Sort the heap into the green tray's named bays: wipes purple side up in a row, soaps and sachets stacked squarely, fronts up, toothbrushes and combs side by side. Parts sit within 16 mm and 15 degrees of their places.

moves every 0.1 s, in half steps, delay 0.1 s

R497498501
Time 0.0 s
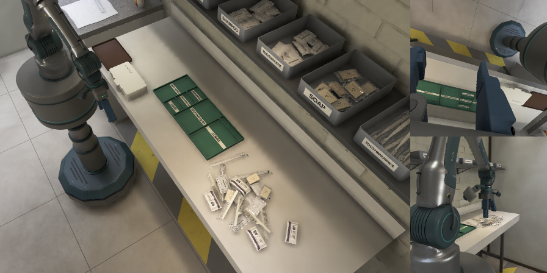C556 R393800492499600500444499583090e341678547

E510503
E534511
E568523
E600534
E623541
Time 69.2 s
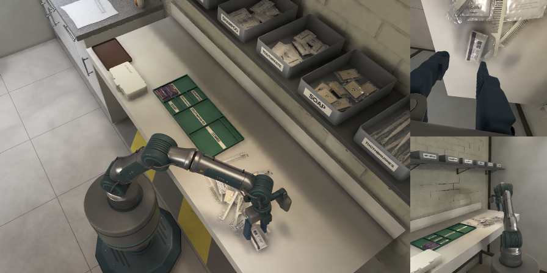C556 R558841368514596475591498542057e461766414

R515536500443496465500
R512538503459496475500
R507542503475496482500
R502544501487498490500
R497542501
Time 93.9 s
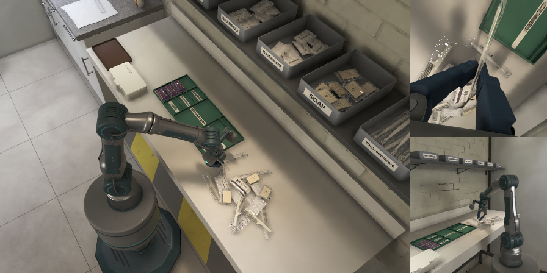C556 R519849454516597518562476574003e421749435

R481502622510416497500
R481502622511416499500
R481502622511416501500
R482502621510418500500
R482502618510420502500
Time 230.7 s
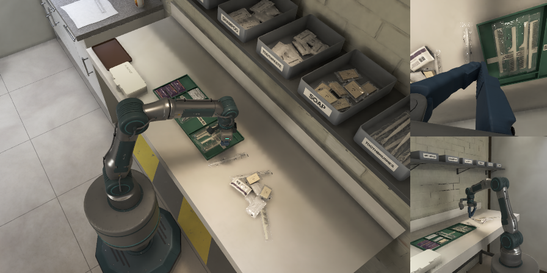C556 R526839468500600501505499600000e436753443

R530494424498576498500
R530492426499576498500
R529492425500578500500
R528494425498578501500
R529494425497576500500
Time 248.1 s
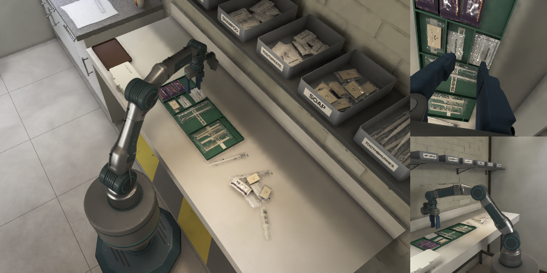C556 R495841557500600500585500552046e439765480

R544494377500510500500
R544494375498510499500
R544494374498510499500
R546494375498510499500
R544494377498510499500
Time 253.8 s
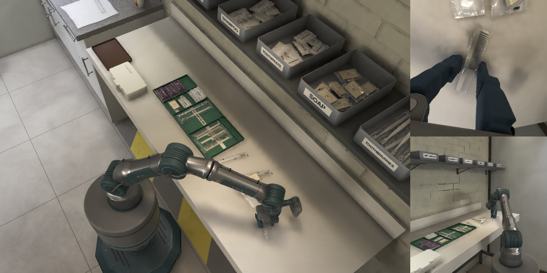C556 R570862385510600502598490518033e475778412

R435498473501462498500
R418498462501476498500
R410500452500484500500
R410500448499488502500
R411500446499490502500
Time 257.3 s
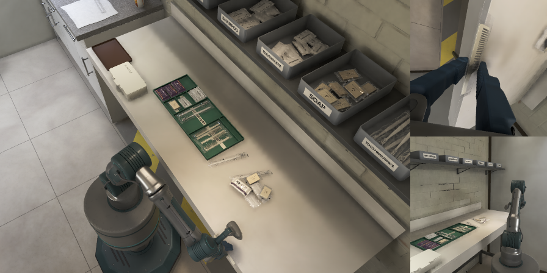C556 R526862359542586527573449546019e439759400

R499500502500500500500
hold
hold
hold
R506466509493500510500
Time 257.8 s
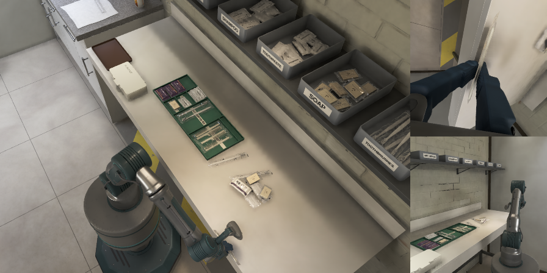C556 R526862359542586528573450546003e439759400

R512432522487498520500
R520412554482492524500
R521424585484484521500
R511452612490472510500
R498480625498458503500
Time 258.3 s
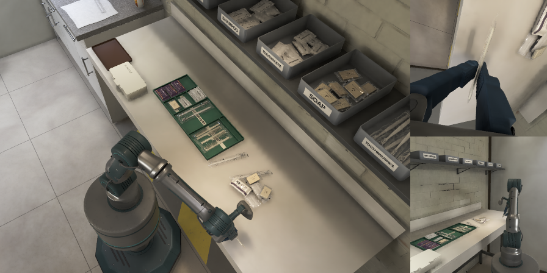C556 R530846372526595519575468558003e439756410

R489496630503450500500
R486502632504448499500
R485504634504448499500
R484502634504448499500
R486502632504448500500
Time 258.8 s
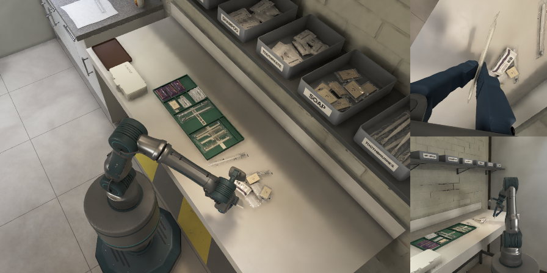C556 R528846405515595528543468584003e435753421

R486502634506448499500
R485502634506448498500
R486502633506448499500
R486502634504450499500
R486502635504450502500
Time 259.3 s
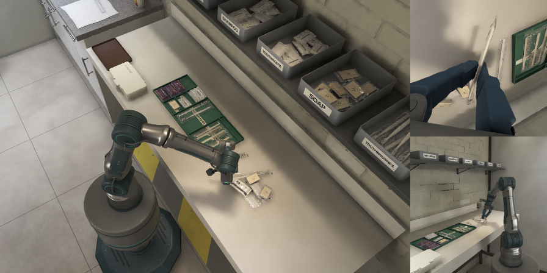C556 R525847440501594534501466594003e436752429

R486502636506448500500
R486502633506448501500
R486502628506450501500
R487504620506454502500
R490518589504466500500
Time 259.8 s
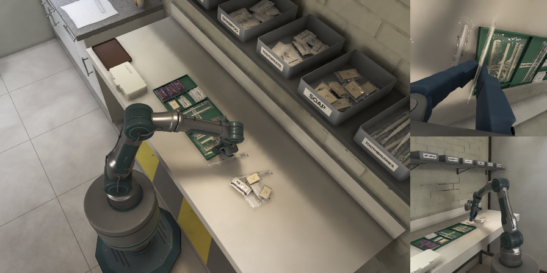C556 R522848473484593532461464585003e442754438

R494532555504480500500
R496542526
R497542508503498499500
R497528501
R498508499
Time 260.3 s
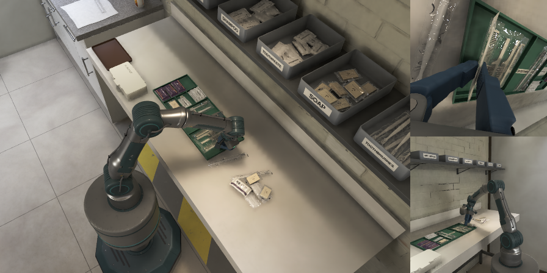C556 R521858483480593532450462578003e449758444

hold
hold
R497498501499498502510
R498498499499498502506
R498500499500500500500
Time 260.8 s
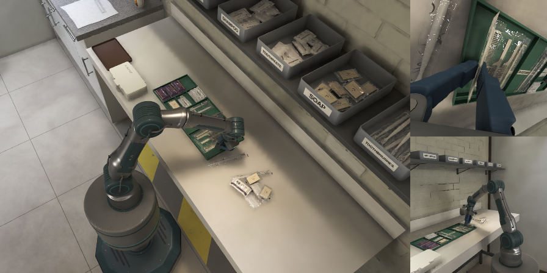C556 R521858483479593531450462578003e450758444

R498496499
R501484496
R504472491
R504460486498500499500
R505452484493500496500
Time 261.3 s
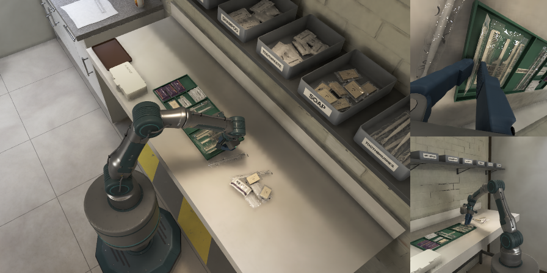C556 R522855482479593532450462578012e449758443

R503446485477500485500
R500444488460500474500
R495452492456500472500
R497464493463500476500
R499480494478500486500
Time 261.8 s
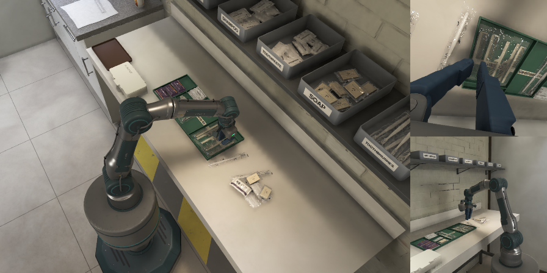C556 R523842479496600506446493584012e439754445

hold
hold
R498498499
hold
hold
R507496471500520500488
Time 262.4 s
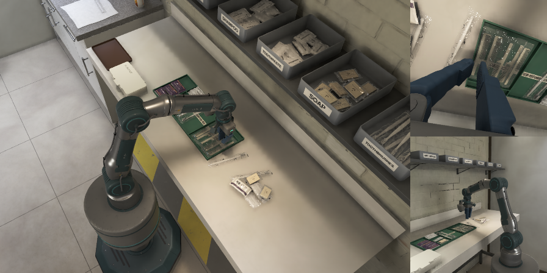C556 R523841478500600500446500584012e436753446

R521494439500540500500
R530492409500556500500
R536490395500566500500
R539490389500570500500
R538490387500572500500
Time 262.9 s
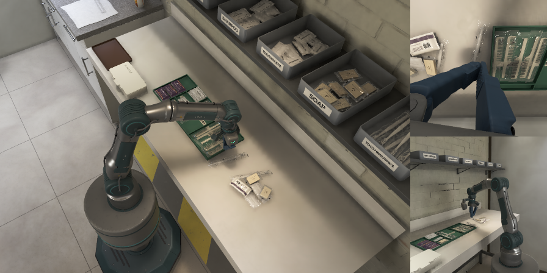C556 R529840462500600500480500598000e438753441

R537490389500572500500
R538488388498572500500
R538490389498572500500
R538490389497572499500
R536490390497570499500
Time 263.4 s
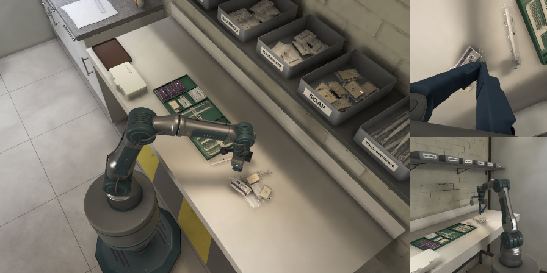C556 R539838433499600501543499590000e446756433

R536490393497568499500
R531492410499558498500
R521492435499542499500
R508494466498522499500
R500496488498508499500
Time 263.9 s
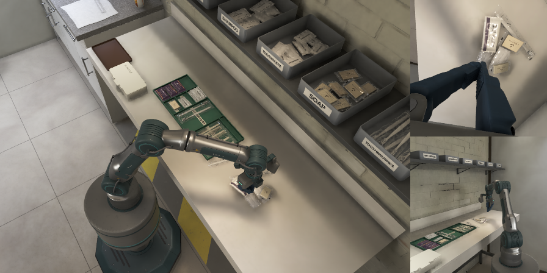C556 R548836408500600501584500554000e455761425

hold
hold
R509526508499498497500
R520554514
R526574518502496497500
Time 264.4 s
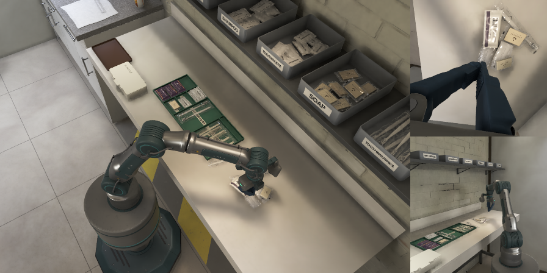C556 R549838407501600500586499551000e456761424

R523574516502496497500
R514566511
R506552506499498497500
R501544503
R497538501501500498500
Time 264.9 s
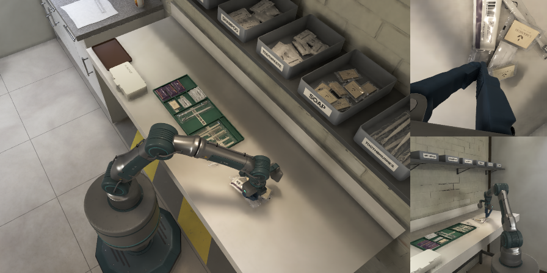C556 R555856410502600501585498553000e462765425

R497524501
hold
hold
hold
R474498481
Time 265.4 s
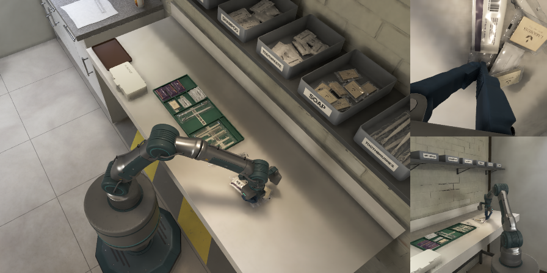C556 R555861410503600502585497553000e463766424

R451500462
R433500448
R432500447
R429500448
R428500449
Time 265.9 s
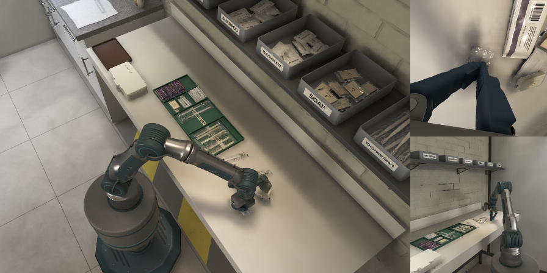C556 R542861400503600502584496553000e455761421

R431500456497498501500
R443500463
R465500480
R485500493500500500500
hold
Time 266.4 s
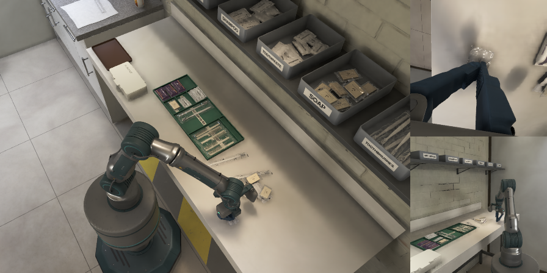C556 R529861391503600502584496554000e445757420

hold
R501492506
R505486510500502500500
R508492510
R501506506500502500540
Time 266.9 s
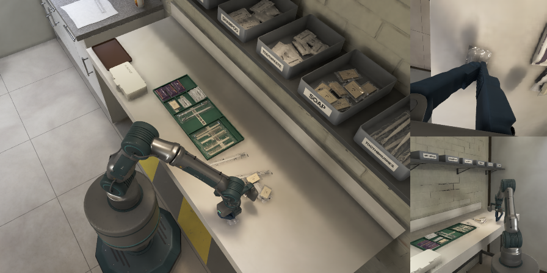C556 R529860392503600502584496554000e445757420

R477508488500500500540
R453502473500498500540
R439500466500498500540
R446500470500500500522
R467500481
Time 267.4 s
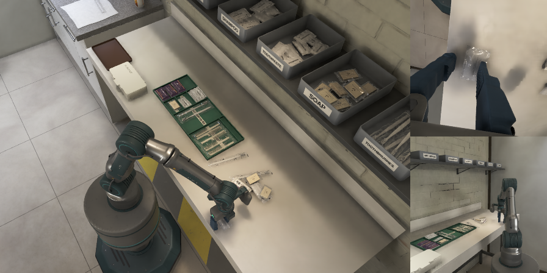C556 R521861387503600502584496554050e441755419

R485500493
hold
R497500501
R496500500499498497500
R491500496511498483500
R484500492522500466500
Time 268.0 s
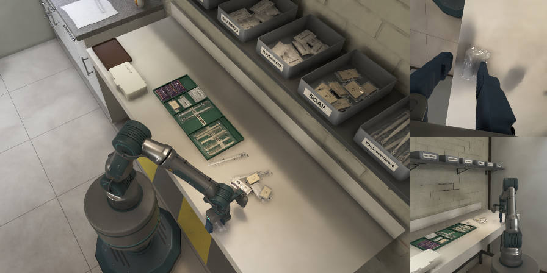C556 R519861386504600502584496554051e438754419

R478502486529500457500
R478502486530500450500
R480502487532500447500
R479502489536500445500
R482502488539500440500
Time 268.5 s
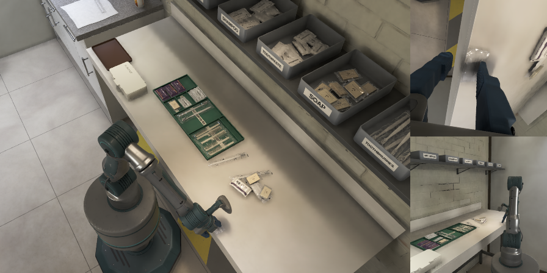C556 R514861383540588526573452548051e427751416

R484502487539500437500
R487502487532500444500
R489502491526500457460
R492502495514500475460
R494502498504500493460
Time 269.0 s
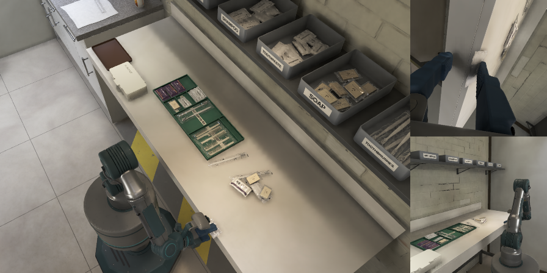C556 R511861381575546548538411525051e430757398

R496502502499500502460
R497502501498500503476
hold
hold
hold
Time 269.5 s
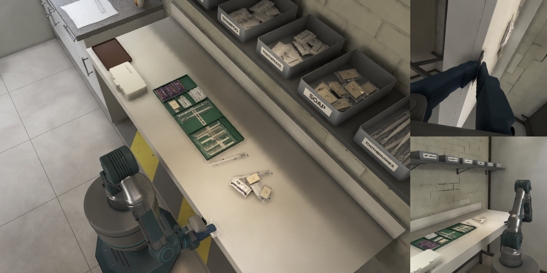C556 R511861381577542549535409522002e430758396

hold
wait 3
R505470508491500513500
R511438519482500529500
R518418547470498547500
R517426570463500557500
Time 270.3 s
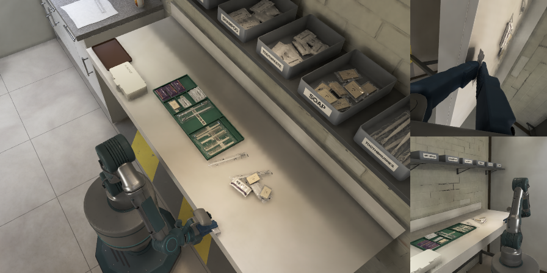C556 R512854383570556545547417530002e426754406

R505448594467500547500
R488472609476502532500
R473490618485502523500
R468496622490500520500
R466498623491500518500
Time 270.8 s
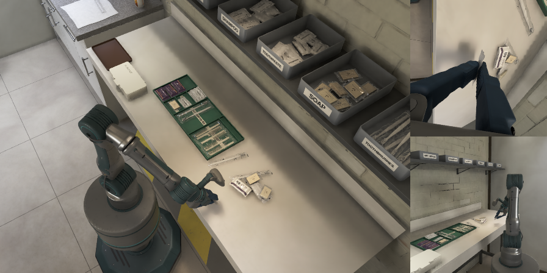C556 R511845409545585527572448546002e409748432

R466500623491500518500
R465500625491498518500
R465500625493498519500
R466500623493500519500
R467500624494500517500
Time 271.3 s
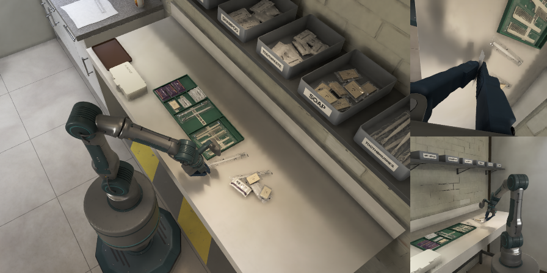C556 R503845441530594518578465551002e397748435

R468500624493500519500
R466502623493500519500
R466502623493500519500
R464502622491498521500
R466500623491498521500
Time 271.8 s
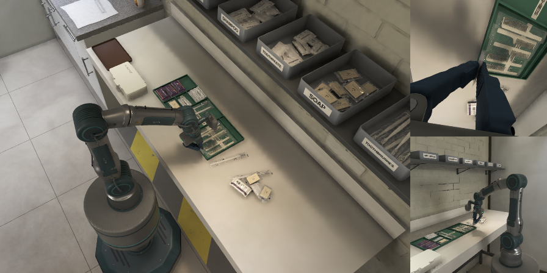C556 R496845473516598508583482553002e402748433

R466502623491500521500
R465502623491500521500
R467502621491500521500
R466502621491500521500
R466502621491500521500
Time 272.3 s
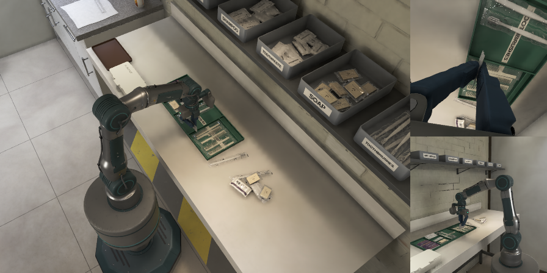C556 R488845505501600498584501554002e418749445

R466502621491500521500
R468500622491500521500
R468502622491500521500
R468502618491500521500
R471508606492500519500
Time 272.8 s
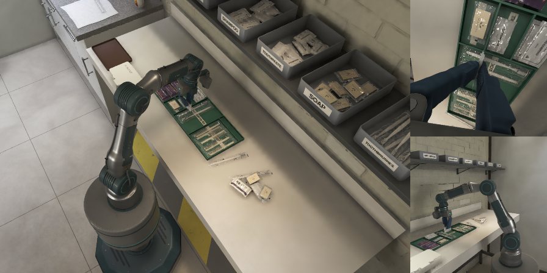C556 R480846537485598488583519553002e432757468

R476514587493500517500
R485532552497500512500
R492544523
R498540503
R499528497
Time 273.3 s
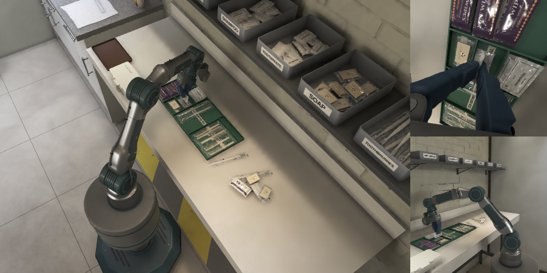C556 R476853553476596484580529552002e440769486

hold
R499502497
hold
hold
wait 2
R502496494
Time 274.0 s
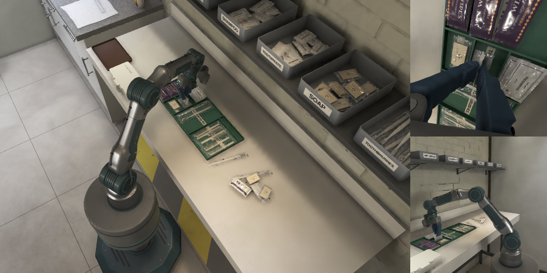C556 R476856553476596484580529552002e440769486

hold
hold
R499498497
hold
R499498497500500500506
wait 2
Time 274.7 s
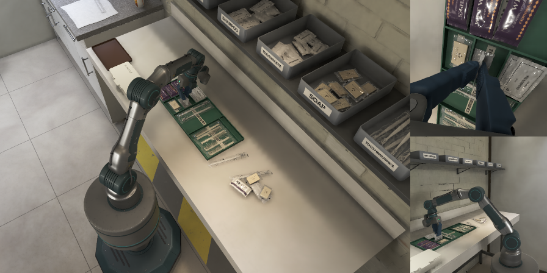C556 R476856553476596484580529552003e440769486

hold
R499498497500500500534
hold
hold
R499496497
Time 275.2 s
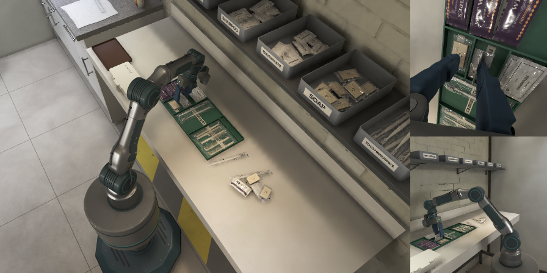C556 R476856553476596484580529552046e441769486

R501496498
R509502504
R518506509500502500500
R523504513502502497500
R523498513505500492500
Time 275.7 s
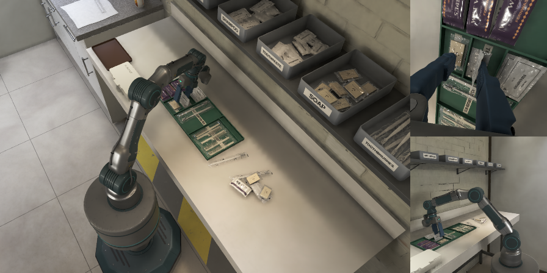C556 R478856554476596484580529552046e442771488

R523494512509500487500
R523492512509500487500
R518480509507500490500
R509464504504500493500
R491448492508500488500
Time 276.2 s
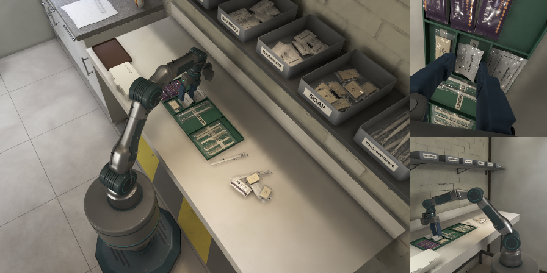C556 R484855558484598489583519553046e442771487

R473438483511500483500
R461438475513500480500
R464450474512500482500
R478472483508500488500
hold
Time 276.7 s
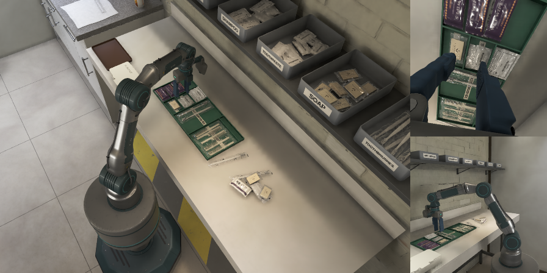C556 R478842554498600498584503554046e431760475

hold
hold
hold
R498494496
hold
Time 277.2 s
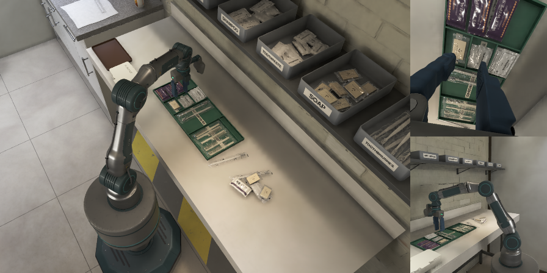C556 R477841554500600499584501554046e429759473

hold
hold
R518496469502498501460
R540496438502494501460
R559494410501490498460
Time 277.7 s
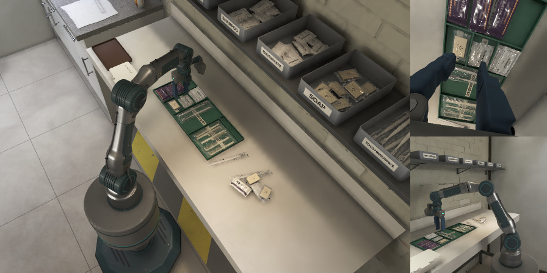C556 R480841550499600500584501555046e429758472

R567496398499490497500
R571496393498490499470
R572496392500488500500
R572496392498488499500
R572496391498488499500
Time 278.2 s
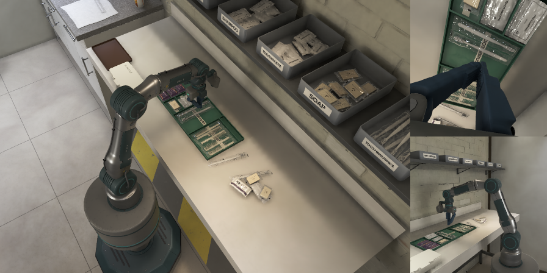C556 R497840524499600501578500563000e431754460

R573496391498490499500
R574496392498490499500
R573496393497488497500
R573496393497488497500
R573496392499488499500
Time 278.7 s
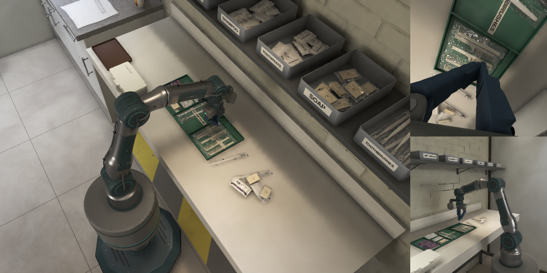C556 R516840496500600501571500571000e435753451

R571496392499488499500
R572494392499490499500
R571496394497490500500
R572496393497488500500
R573496393497488497500
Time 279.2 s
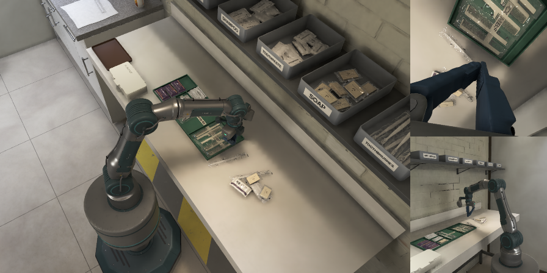C556 R535839469499600501563500578000e444756445

R572494395498488497500
R571496394499488498500
R572498394497490500500
R572496393497490499500
R570494396499488498500
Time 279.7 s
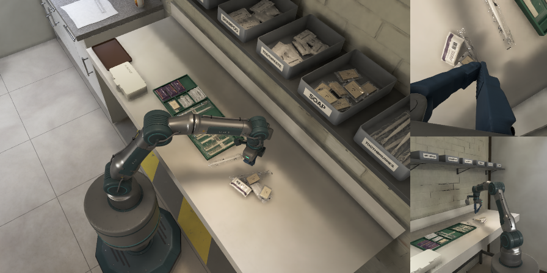C556 R554839441499600501555500584000e458762437

R566496399499488498500
R556496415499492498500
R542498437497494499500
R521496468
hold
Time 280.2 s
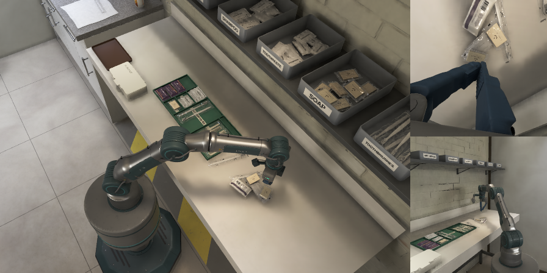C556 R570838419499600501548500588000e474774428

R496496502499500498500
hold
R499502503
R507522517499498498500
R515546533
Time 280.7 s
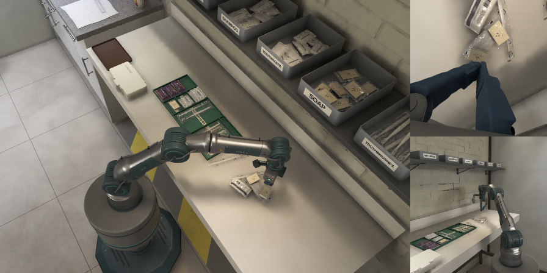C556 R570839419500600500548500588000e475775428

R521564541
R521566536500498500500
R511558526
R504544512
R496536502501500497500
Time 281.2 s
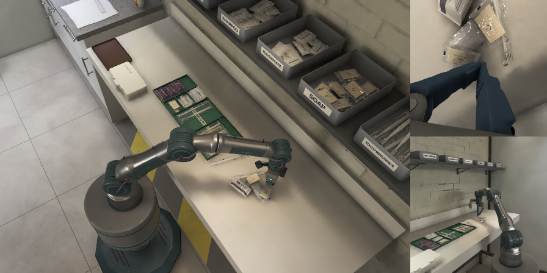C556 R575855427499600500546501589000e480780431

R492530493
R485514483501504497500
R477498473500510500500
R473490474500516500500
R473492476500522500500
